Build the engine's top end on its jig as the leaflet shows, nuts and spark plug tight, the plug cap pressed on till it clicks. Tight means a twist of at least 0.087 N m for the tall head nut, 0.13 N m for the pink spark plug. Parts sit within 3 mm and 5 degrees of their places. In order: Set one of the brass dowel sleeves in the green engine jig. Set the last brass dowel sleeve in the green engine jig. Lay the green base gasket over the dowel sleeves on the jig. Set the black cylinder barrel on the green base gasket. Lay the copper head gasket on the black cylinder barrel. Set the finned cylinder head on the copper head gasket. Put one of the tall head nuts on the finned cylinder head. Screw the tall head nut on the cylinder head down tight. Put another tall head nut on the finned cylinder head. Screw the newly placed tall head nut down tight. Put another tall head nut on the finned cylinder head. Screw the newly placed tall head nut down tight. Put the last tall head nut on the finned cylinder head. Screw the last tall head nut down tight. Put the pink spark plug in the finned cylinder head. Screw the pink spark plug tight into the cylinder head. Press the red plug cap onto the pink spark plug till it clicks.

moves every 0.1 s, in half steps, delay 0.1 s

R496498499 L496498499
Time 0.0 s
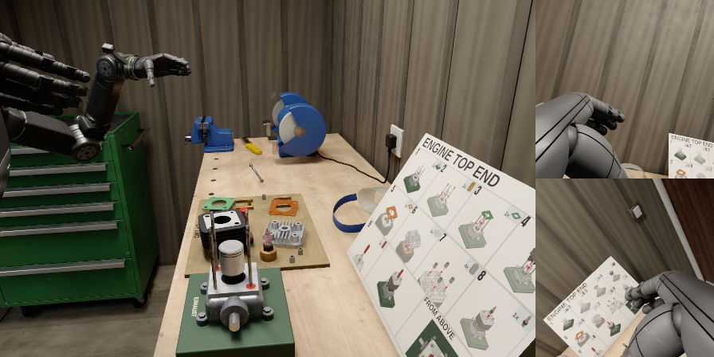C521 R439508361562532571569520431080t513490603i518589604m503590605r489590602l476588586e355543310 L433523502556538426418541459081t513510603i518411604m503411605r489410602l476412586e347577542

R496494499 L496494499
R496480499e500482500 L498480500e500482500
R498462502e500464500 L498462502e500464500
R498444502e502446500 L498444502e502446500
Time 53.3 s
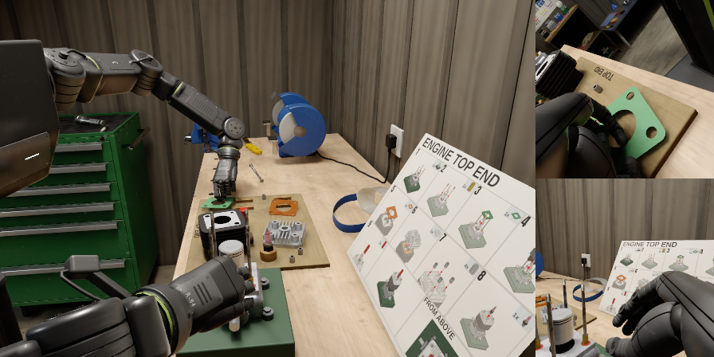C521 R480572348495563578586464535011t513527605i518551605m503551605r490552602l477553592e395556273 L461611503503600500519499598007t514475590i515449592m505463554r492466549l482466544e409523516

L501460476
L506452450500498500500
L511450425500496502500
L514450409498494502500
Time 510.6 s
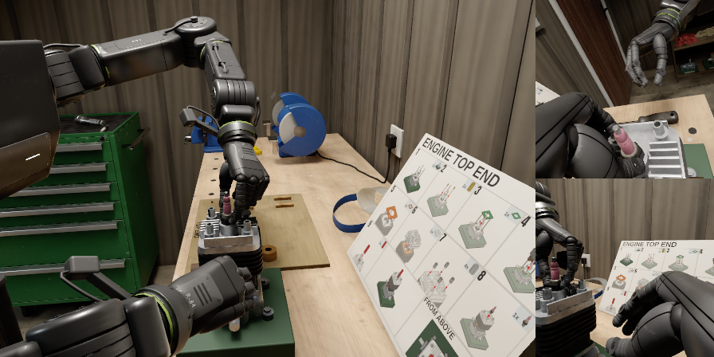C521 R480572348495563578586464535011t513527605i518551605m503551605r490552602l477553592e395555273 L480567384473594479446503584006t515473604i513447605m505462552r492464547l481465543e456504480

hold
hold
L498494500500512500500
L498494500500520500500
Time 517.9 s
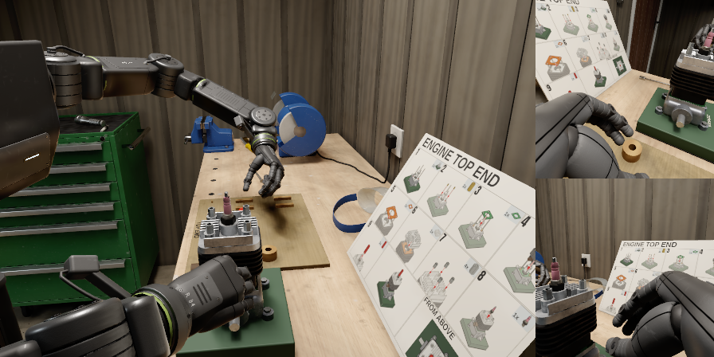C521 R480572348495563578586464535011t513527605i518551605m503551605r490552602l477553592e395555273 L486585455453565441422501563038t513486605i520435605m505435605r492466556l482467550e425526510

L475548593487486514500
L482536572490488510500
L485522542
hold
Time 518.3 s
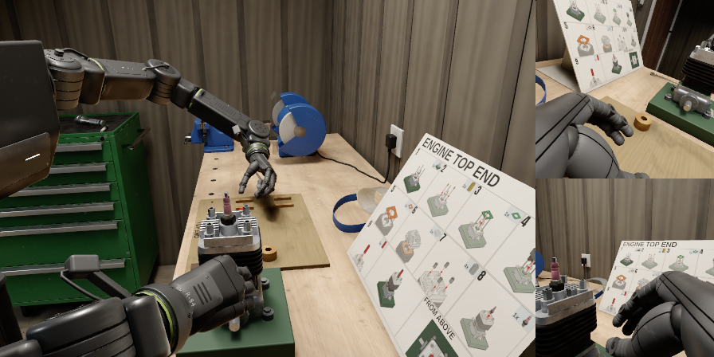C521 R480572348495563578586464535011t513527605i518551605m503551605r490552602l477553592e395555273 L483592468453558433418500557038t513486605i520435605m505436605r492466556l482467550e422530511

hold
hold
hold
hold
hold
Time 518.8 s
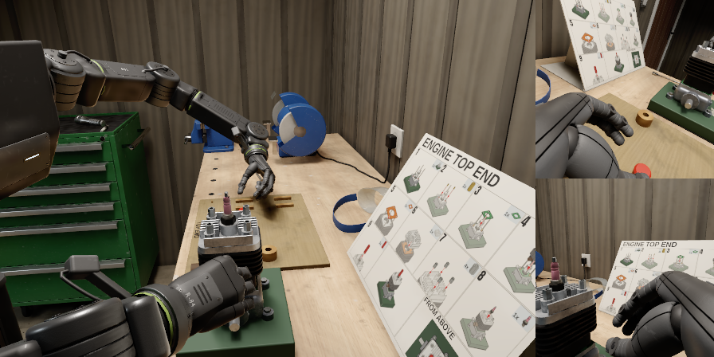C521 R480572348495563578586464535011t513527605i518551605m503551605r490552602l477553592e395555273 L483593469453557433418500557038t513486605i520435605m505436605r492466556l482467550e422531511

L498498498
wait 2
L492516490
L487534483
L484546478
L485544481
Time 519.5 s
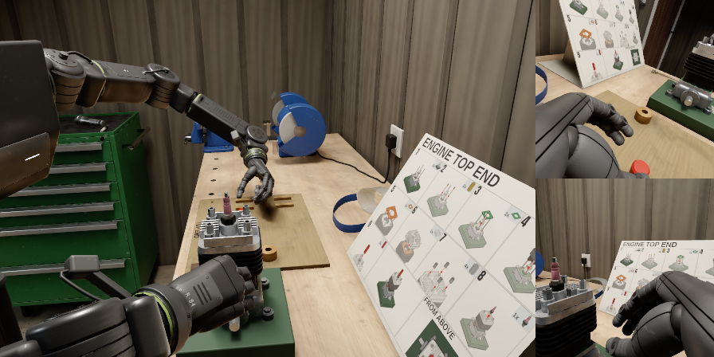C521 R480572348495563578586464535011t513527605i518551605m503551605r490552602l477553592e395555273 L481597467453557433418500557038t513486605i520435605m505436605r492466556l482467550e422533510

L487538483
L487534485
L490526488
L492520490
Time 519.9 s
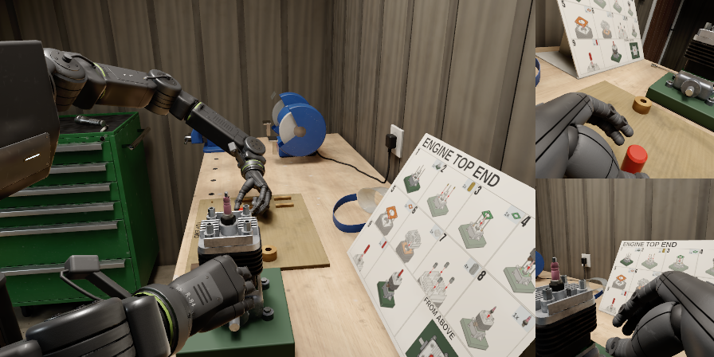C521 R480572348495563578586464535011t513527605i518551605m503551605r490552602l477553592e395555273 L480603464453557433418500557038t513486605i520435605m505436605r492466556l482467550e422536509

hold
hold
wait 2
Lt500495500i500505500m500505500
hold
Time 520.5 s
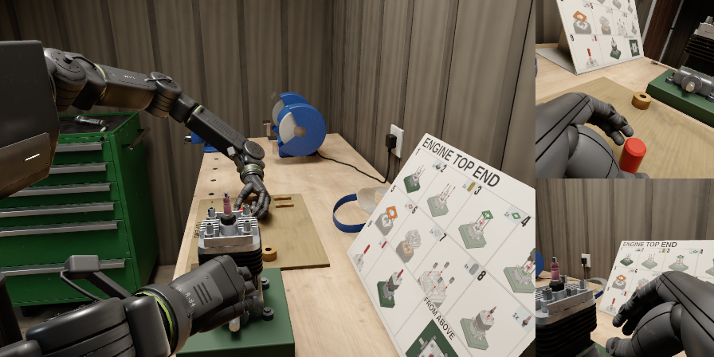C521 R480572348495563578586464535011t513527605i518551605m503551605r490552602l477553592e395555273 L479605463453557433418500557038t513486605i519435605m505436605r492466556l482467550e422537509

Lt500495500i500505500m500505500
Lt500495500i500505500m500505500
Lt500495500i500505500m500505500
Lt500495500i500505500m500506500
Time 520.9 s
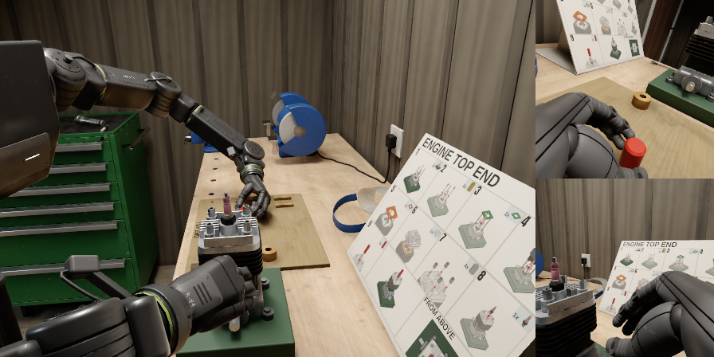C521 R480572348495563578586464535011t513527605i518551605m503551605r490552602l477553592e395555273 L479605463453557433418500557024t513479605i520442605m505443606r492466556l482467550e422537509

Lt500495500i500505500m500506500
Lt500495500i500505500m500506500
Lt500500499i500505500m500500499
Lt500492498i500502499m500504498
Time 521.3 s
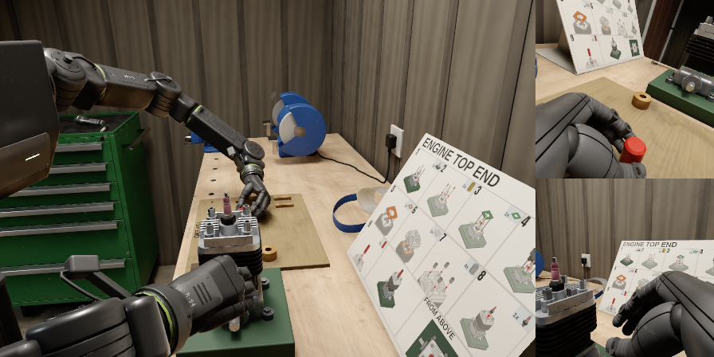C521 R480572348495563578586464535011t513527605i518551605m503551605r490552602l477553592e395555273 L479605463453557433418500557017t513477605i520448606m505448606r492466556l482467550e422537509

Lt502480494i499506498m500509496r500500498l500500498
Lt503470488i498511495m499514494l501500498
Lt503470487i498514495m499515493r500500497l501500498
Li498514494m499516492l501500498
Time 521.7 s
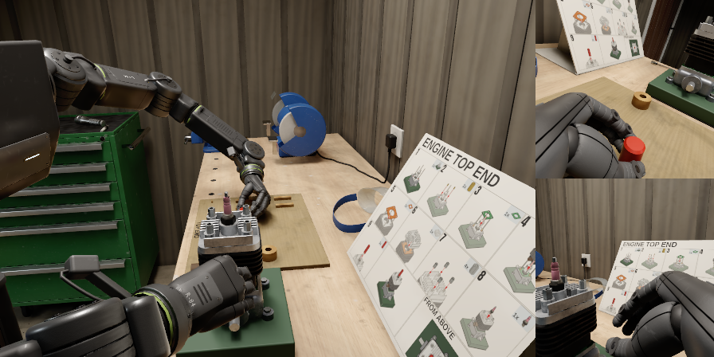C521 R480572348495563578586464535011t513527605i518551605m503551605r490552602l477553592e395555273 L479605463453557433418500557014t513474604i520448605m505448605r492466554l482467549e422537509

Lr500500498
Lr500500498l500500498
Lr500500498l500500498
hold
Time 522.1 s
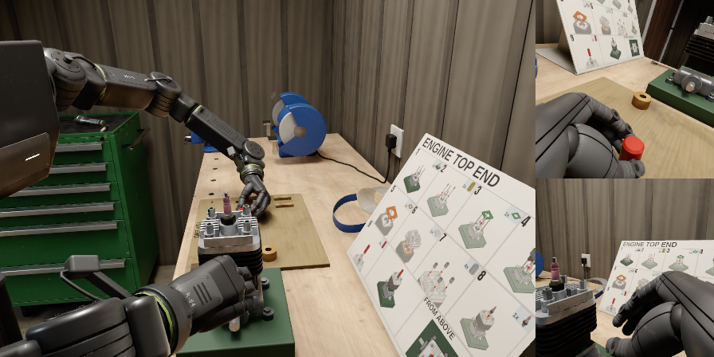C521 R480572348495563578586464535011t513527605i518551605m503551605r490552602l477553592e395555273 L479605463453557433418500557013t513474605i520449605m505448605r492466551l482467546e422537509

L497484495r500500498l500499498
L498458491e482486511
L498432469
L498418438m500515493r500499498l500499499
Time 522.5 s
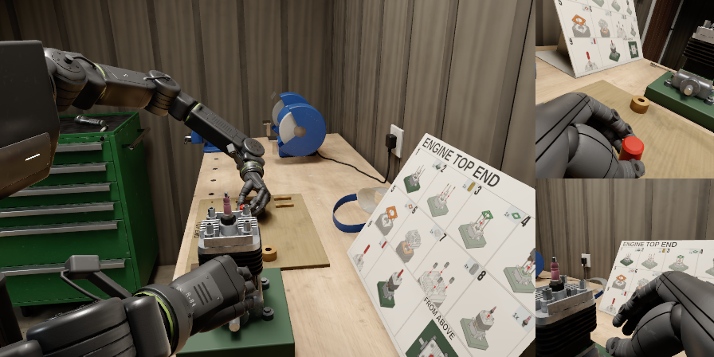C521 R480572348495563578586464535011t513527605i518551605m503551605r490552602l477553592e395555273 L479600462453558433418500557013t513474605i520449605m505448605r492466549l482466544e420535511

L498414408
L500414390
L501414384
L501412384
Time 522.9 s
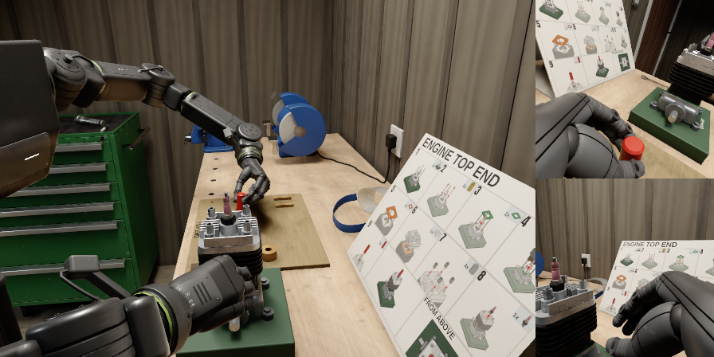C521 R480572348495563578586464535011t513527605i518551605m503551605r490552602l477553592e395555273 L480586446453558433418500557013t513474605i520449605m507448605r492465548l482466543e419530512

L501412384r499499499l500499499
L501412384
L501414384
L501414384
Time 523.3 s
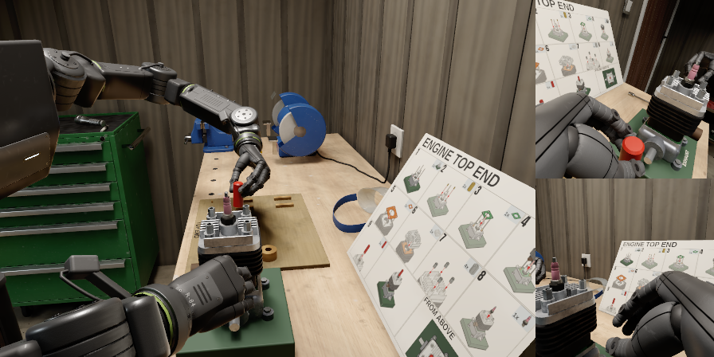C521 R480572348495563578586464535011t513527605i518551605m503551605r490552602l477553592e395555273 L480572427453558433418500557013t513474605i520449605m507448605r491465547l482465542e422530511

L501414384e555498472
L499412384
L499412384
L498414385
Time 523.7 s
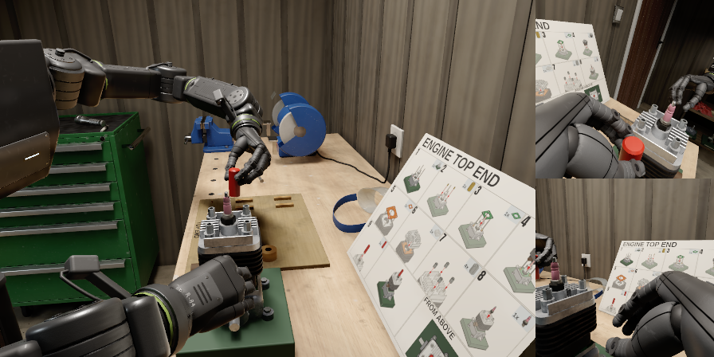C521 R480572348495563578586464535011t513527605i518551605m503551605r490552602l477553592e395555273 L481558407453558433418500557013t513474605i520449605m507448605r491465547l482465542e432529506

L498414385
L498414385
L499436402
L499478433e545490458
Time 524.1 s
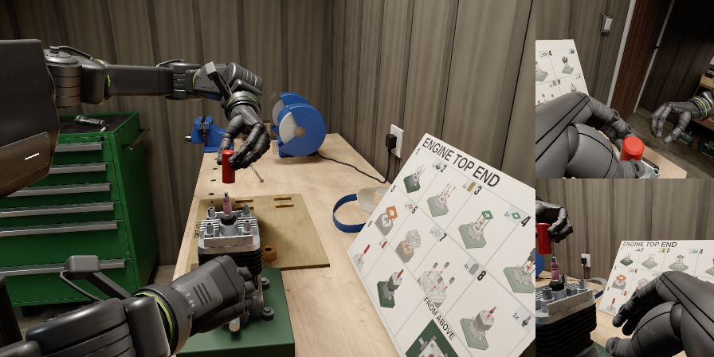C521 R480572348495563578586464535011t513527605i518551605m503551605r490552602l477553592e395555273 L481544389453558433418500557013t513474605i520449605m507448605r491465547l482465542e445527496

L497510465e523498476
Lt504471486i498513495r500499500
hold
hold
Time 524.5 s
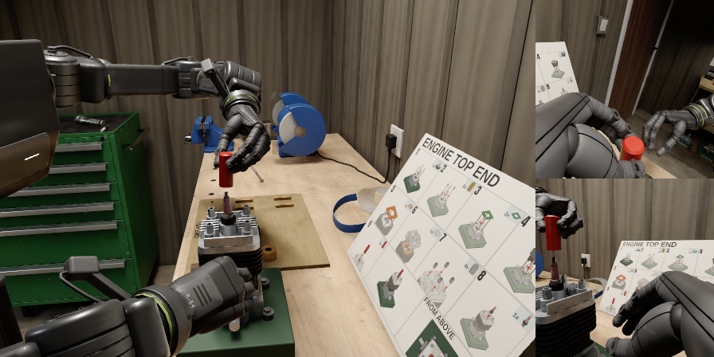C521 R480572348495563578586464535011t513527605i518551605m503551605r490552602l477553592e395555273 L481545384453558433418500557013t514474604i520449605m507448605r491464547l482465542e447526493

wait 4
L498500502
hold
hold
L498500502502500498500
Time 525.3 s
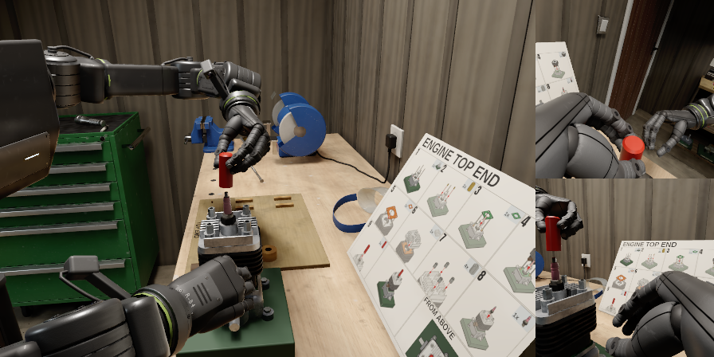C521 R480572348495563578586464535011t513527605i518551605m503551605r490552602l477553592e395555273 L481546384453557433418500557013t514474604i520449605m507448605r491464547l482465542e447527493

L496504501505500493500
L494508501508500489500
L492510498508500489500
L494512499506500491500
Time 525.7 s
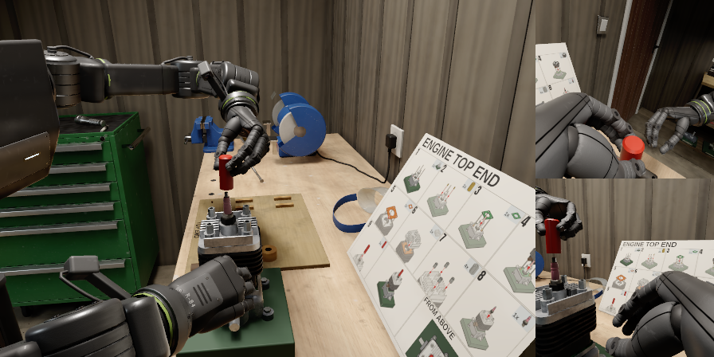C521 R480572348495563578586464535011t513527605i518551605m503551605r490552602l477553592e395555273 L481547384456562435418502557013t514474604i520449605m507448605r491464547l482465542e447526493

L494512499
L496514501
L498514502
L498514502
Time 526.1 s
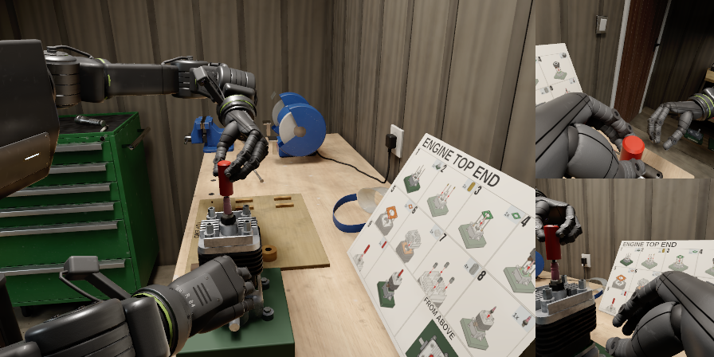C521 R480572348495563578586464535011t513527605i518551605m503551605r490552602l477553592e395555273 L481549384457564436418503557013t514474604i520449605m507448605r491464547l482465542e447526494

L498514500
L498514500
L498514500
L498514502
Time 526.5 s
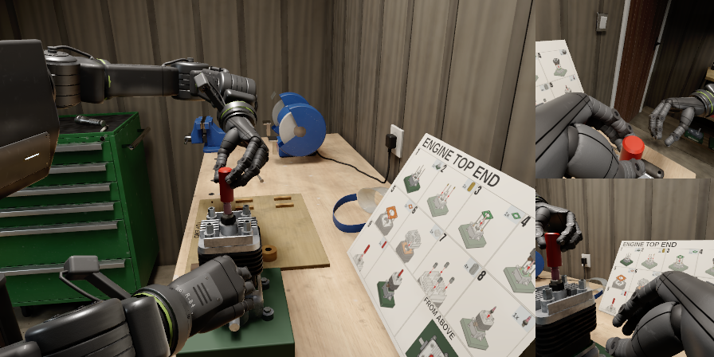C521 R480572348495563578586464535011t513527605i518551605m503551605r490552602l477553592e395555273 L481552384457564436418503557013t514474604i520449605m507448605r491464547l482465542e447527493

L496514501
L496514501
L498514502
L498514502
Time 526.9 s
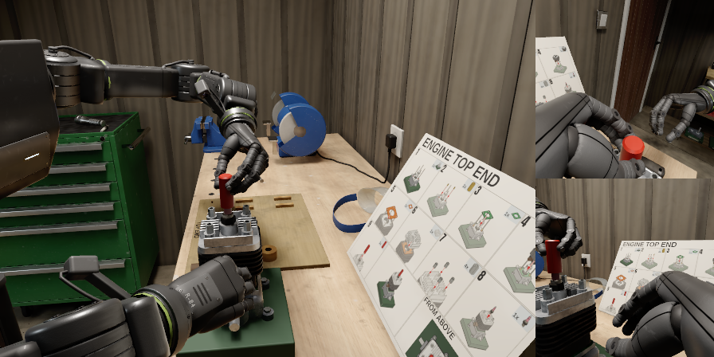C521 R480572348495563578586464535011t513527605i518551605m503551605r490552602l477553592e395555273 L480554384457564436418503557013t514474604i520449605m507448605r491464547l482465542e447528493

L498514500
L498514500t503471487m498516492
L498514500
L498512502
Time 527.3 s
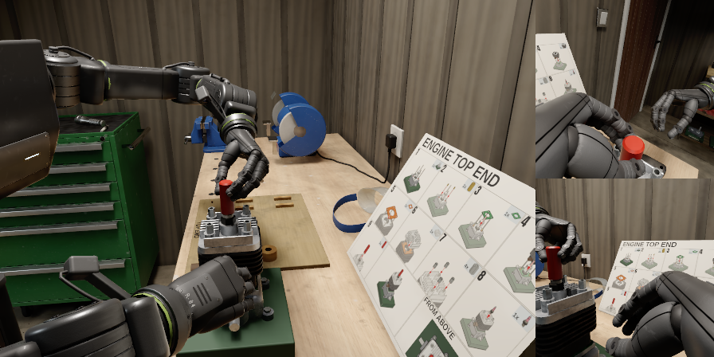C521 R480572348495563578586464535011t513527605i518551605m503551605r490552602l477553592e395555273 L481557384457564436418503557013t515474604i521449605m508448605r491464547l482465542e447529493

hold
hold
hold
L498504502
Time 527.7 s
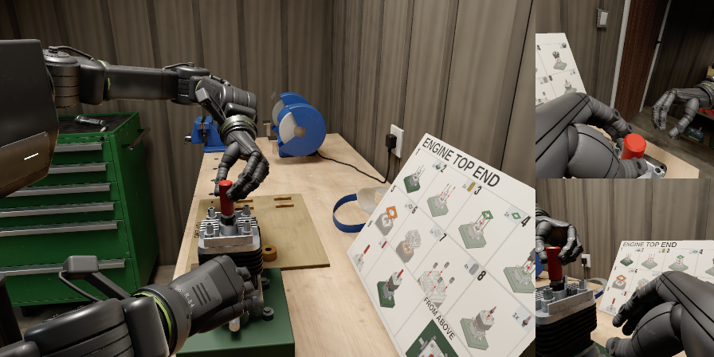C521 R480572348495563578586464535011t513527605i518551605m503551605r490552602l477553592e395555273 L481557384458564436418503557013t516474604i521449605m509448605r491464547l482465542e447530493

L496500501
L498494502
L498492502
L498492502
